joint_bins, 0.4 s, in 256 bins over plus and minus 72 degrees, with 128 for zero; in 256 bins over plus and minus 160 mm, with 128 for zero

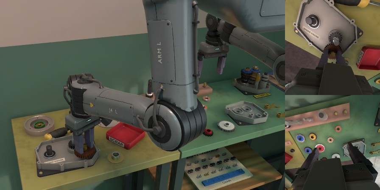R joints 0 -2 -1 101 -9 -101 10, 429 -221 156, 0 0 -100, 0 -100 0, 94. L joints -22 -5 21 104 -27 -82 30, 275 330 56, 0 0 -100, 42 -91 0, 28. Torso joints 646. Base. Camera -480 511 682, 78 -38 -50, -41 -91 5

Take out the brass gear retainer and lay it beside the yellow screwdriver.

128 128 128 128 128 128 128 255 128 128 128 128 128 128 128 1 128 128 128 128
